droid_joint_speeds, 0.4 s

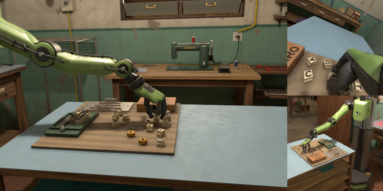R joints 55 11 29 -47 27, 747 -299 40, 8 15 -99, 86 -51 0, 14, tips 15 26 125, 15 68 126, 6 43 74, -10 41 66. Torso joints 734. Base. Camera 572 -1284 407, 12 95 -27, 99 -14 -3

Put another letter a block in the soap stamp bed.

[0.01, 0.00, -0.05, 0.04, 0.00, 0.90, -0.001, 0.011, 0.000, 0.001, -0.010, 0.000, 0.000, 0.000, 0.000, 0.000, 0.000, 0.000, 0.000, 0.000, 0.000, 0.000]
